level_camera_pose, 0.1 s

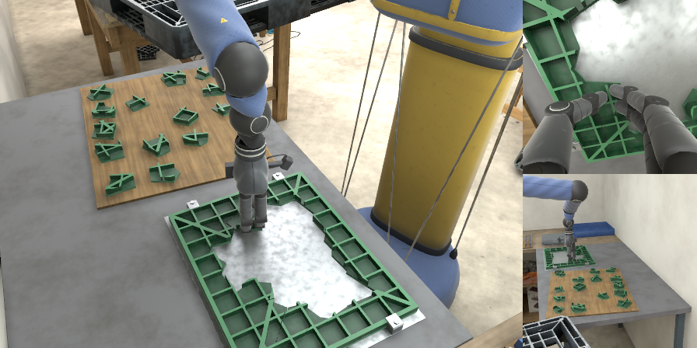R -23 720 694, -1 100 0, 15 0 -99, 7, tips 0 -16 176, 15 8 177, -15 19 178. Base. Camera 754, 0 65 76, 100 0 0
R494680424499600500515500401007t500500500i500500500m500500500 B500500500

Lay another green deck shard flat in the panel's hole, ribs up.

R494677424499600500515500401018t500494501i500511501m500506500
